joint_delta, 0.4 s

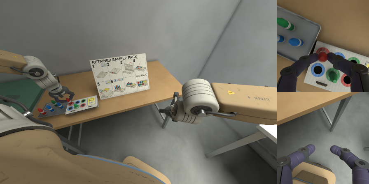R joints 96 -5 -100 99 -78 -29 -93, 422 11 126, 52 15 -84, 28 -96 1, 28, tips 0 -23 146, 0 22 146. L joints -4 114 -37 109 -40 -9 -97, 243 654 83, 14 31 -94, 91 -41 0, 13, tips 0 15 145, 0 -15 146. Torso joints 499. Base. Camera 93 40 571, 63 31 -71, 44 -90 0

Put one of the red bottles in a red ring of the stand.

R500500500500500500500501t500500500i500500500 L469451515474507467481487t500490496i500516493 B500500500
